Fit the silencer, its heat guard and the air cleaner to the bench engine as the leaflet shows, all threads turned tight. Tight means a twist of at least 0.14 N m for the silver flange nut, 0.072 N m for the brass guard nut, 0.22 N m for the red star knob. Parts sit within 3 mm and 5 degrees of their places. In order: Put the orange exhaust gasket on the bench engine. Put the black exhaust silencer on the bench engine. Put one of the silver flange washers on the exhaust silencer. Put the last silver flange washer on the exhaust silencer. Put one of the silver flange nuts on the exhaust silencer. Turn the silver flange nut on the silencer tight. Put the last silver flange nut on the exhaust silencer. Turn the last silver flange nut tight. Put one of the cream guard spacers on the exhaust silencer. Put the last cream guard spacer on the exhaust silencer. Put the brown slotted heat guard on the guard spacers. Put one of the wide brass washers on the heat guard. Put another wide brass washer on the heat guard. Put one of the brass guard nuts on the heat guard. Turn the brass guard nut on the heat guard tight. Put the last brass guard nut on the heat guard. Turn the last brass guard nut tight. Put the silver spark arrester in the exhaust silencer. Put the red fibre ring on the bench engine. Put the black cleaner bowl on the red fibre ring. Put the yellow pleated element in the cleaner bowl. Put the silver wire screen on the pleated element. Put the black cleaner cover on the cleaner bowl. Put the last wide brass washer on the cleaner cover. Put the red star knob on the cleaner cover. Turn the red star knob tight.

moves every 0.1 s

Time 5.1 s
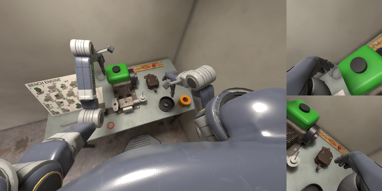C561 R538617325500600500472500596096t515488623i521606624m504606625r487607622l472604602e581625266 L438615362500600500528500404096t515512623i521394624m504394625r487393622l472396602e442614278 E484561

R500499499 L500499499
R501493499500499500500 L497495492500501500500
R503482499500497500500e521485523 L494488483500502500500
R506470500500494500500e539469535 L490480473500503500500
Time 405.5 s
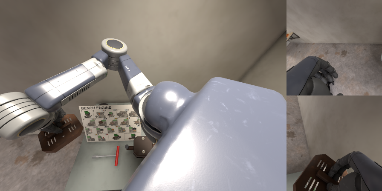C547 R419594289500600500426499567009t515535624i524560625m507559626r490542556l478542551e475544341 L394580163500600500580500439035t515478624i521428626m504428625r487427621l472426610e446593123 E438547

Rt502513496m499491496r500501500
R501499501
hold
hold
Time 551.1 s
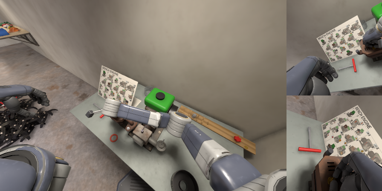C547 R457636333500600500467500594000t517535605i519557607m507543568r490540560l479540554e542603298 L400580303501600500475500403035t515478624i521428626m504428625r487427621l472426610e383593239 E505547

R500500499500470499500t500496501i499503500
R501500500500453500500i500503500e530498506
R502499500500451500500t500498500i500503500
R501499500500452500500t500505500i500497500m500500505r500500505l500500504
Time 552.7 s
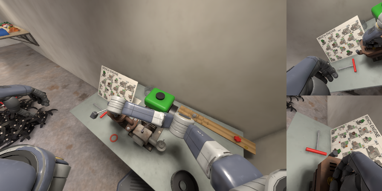C547 R457636333500600500456500590000t517536606i519557608m507543568r491540560l479540554e546605298 L400580303501600500475500403035t515478624i521428626m504428625r487427621l472426610e383593239 E505547

Rt500499500i500502500m500500502
R500500499500485499500t501497500i500503499
R501501500500458499500t501496501i500504499
R502500500501450500500e527497506
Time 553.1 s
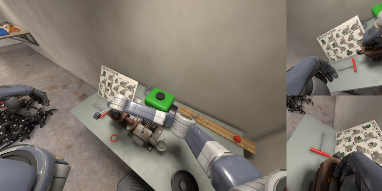C547 R457637333501600499432501574004t518533606i518560607m507543569r491540562l479540555e548605298 L400580303501600500475500403035t515478624i521428626m504428625r487427621l472426610e384593239 E505547

R501499499501451500500t500503501i500497501m499500505r499500504l500499504
R500499499500453500500t500505500
R499499499500454501500
R499498499500461501500t500499499i500499499e494484509
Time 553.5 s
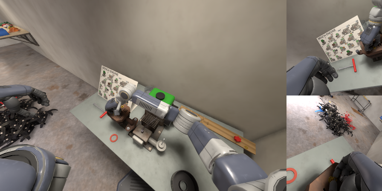C547 R456636333501600500401501513000t518535607i518558608m506543574r490540566l479539559e552601301 L400580303501600500475500403035t515478624i521428626m504428625r487427621l472426610e383593239 E505547

R500498499500472501500t500502498i500497498m500500499r500501499l500500499
R501499500500494501500t501506496i501495496m500500497r500500497l501500497
R501500500500519500500i501494496
R502499499500535500500t500507497i501494497m500500497r500500497
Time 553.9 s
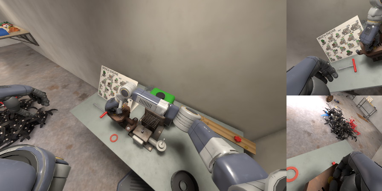C547 R456636333501600500402501518000t518536606i519557607m506543571r490540563l479539557e552599302 L400580303501600500475500403035t515478624i521428626m504428625r487427621l472426610e383593239 E505547

R502499498500542500500m500500497r500500497l501501498
R502500498500545500500m500500497l501500498
R502500498500548500500t501507497i501493497m500500497r500500497l500500498
R502500498500549500500t501506497i501494497l500500498
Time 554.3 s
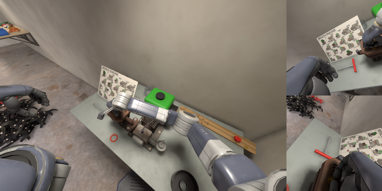C547 R457636333500600500436500577000t517536606i518557608m506543568r490540560l479540554e551603299 L400580303501600500475500403035t515478624i521428626m504428625r487427621l472426610e383593239 E505547

R501500498500544500500t500502499i500497499m501500500r500501500l500501500
R501500498500534499500t500499500i500501500m500500502r500500502l500500501
R501500499500503499500t500498500i500502500
R500500500500468499500t501496501i500504500r500500501
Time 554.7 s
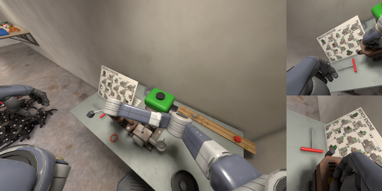C547 R457636333500600500462500593000t517535606i518558608m506543569r490540561l478540555e543604298 L400580303501600500475500403035t515478624i521428626m504428625r487427621l472426610e384593239 E505547

R501500500500452500500t500497501e529499505
R501500499500451500500t500498500
R500499499500452500500t500502500i499500500m500500505r500500505l501499505
R499498499500453501500t501503499i500497499m500500504r500500504l501499504
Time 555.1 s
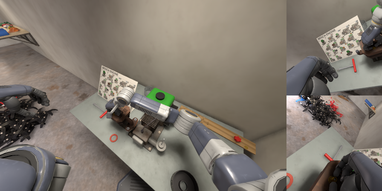C547 R456637333502600500407501536004t517533606i518561608m506543572r490540564l479539557e552602300 L400580303501600500475500403035t515478624i521428626m504428625r487427621l472426610e383593239 E505547

R499498499500457501500t500504500i500496500m500501504r500500504l500500504e497484509
R500498499500467501500t500504500i500496500m500501502
R501499500500482501500t500500499i500499500
R501500499500506501500t501502498i501498498m500500498r500501498l500500498
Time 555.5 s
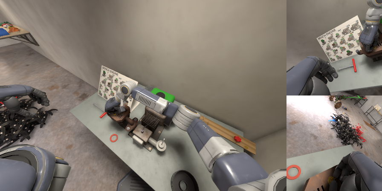C547 R456636333500600500400500499001t518535606i518558608m506544574r490540566l478539560e550597303 L400580303501600500475500403035t515478624i521428626m504428625r487427621l472426610e383593239 E505547

R501500499500528500500t501505496i501495496m500500497r500500497l501500497
R502499498500540500500t501506497m500500497e504519489
R502499498500546500500t501507498i501494498m500500497r500500497l501501497
R502499498500549500500i501494497m500500497r500500497
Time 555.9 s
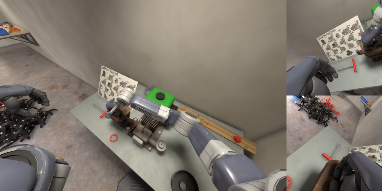C547 R456636333500600499418501558000t518536605i519557607m506544570r490540562l479540556e552604299 L400580303501600500475500403035t515478624i521428626m504428625r487427621l472426610e383593239 E505547

R501499498501551500500i501493497m500500497r500500497l500500498
R501500498501548500500t500503498i500497498m500500499r500500499
R501500498500540500500t500500499i500500499m500500502r500500502l500500501
R500500499500514499500t500498499i500502499r500500502l500500502
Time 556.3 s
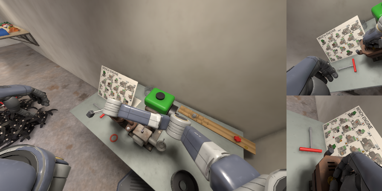C547 R457636333499600500467500594000t517536605i518558607m506544570r490540562l479540555e542606296 L400580303501600500475500403035t515478624i521428626m504428625r487427621l472426610e383593239 E505547

R500500500500477499500t501497501i500503500
R501500500500455499500t501497501
R502500500500450500500t500498500e525495507
R501499500500451500500t499504501i500496501m500500504r500500503l500499503
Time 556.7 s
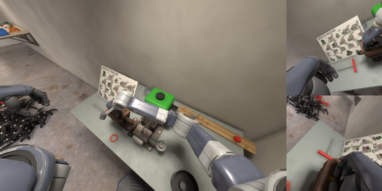C547 R456637333501600499423501564004t518533606i518560607m506544571r490540563l479540557e550605298 L400580303501600500475500403035t515478624i521428626m504428625r487427621l472426610e383593239 E505547

R500498500501453501500t500502500i500499500m500500503
R499499499500455501500t500500501i500499500m500500503e498485509
R499499499500464501500t500500499i500499499
R500498499500476501500t500503498i501495498m500500499r500501499l501501499
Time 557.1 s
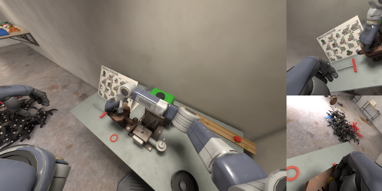C547 R456637333500600500400500501002t518534606i518558607m506544574r490540566l478539560e550600301 L400580303501600500475500403035t515478624i521428626m504428625r487427621l472426610e383593239 E505547

R501499499500499500500t500507497i501493497m500500497r500500497l501500497e501497502
R502500498500522500500t501507497i501494497l501501497e510505498
R502500498500537500500t501507497i501494497m500500497r500500497e509513493
R502500498500543500500m500500497r500500497l501500498
